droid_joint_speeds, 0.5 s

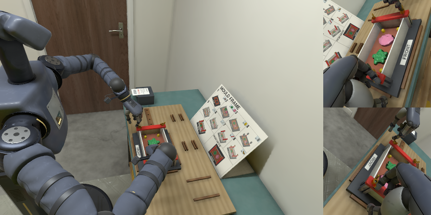R joints 79 53 -91 104 111 -57 -55, 465 -148 111, 1 0 -100, -9 100 0, 18, tips 14 24 124, 14 70 126, 6 44 74, -10 40 65, -22 39 60. L joints 59 57 -74 131 51 -61 34, 427 124 109, -1 0 -100, -75 67 0, 15, tips 15 -24 124, 16 -65 125, 7 -43 74, -10 -40 66, -21 -39 60. Torso joints 709. Base. Camera 328 -667 847, 23 75 -62, 97 -24 7

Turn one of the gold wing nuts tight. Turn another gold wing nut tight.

[-0.02, -0.02, 0.02, 0.01, 0.04, -0.09, -0.15, 0.84, 0.000, 0.000, 0.000, 0.001, 0.000, 0.000, 0.000, 0.000, 0.000, 0.000, 0.000, 0.000, 0.000, 0.000, 0.000, -0.02, -0.03, 0.02, -0.03, -0.10, -0.07, 0.18, 0.83, 0.000, 0.000, 0.000, -0.002, -0.008, 0.002, 0.000, 0.000, 0.000, 0.000, 0.000, 0.000, 0.000, 0.000, 0.000, 0.000, 0.000, 0.000, 0.000]
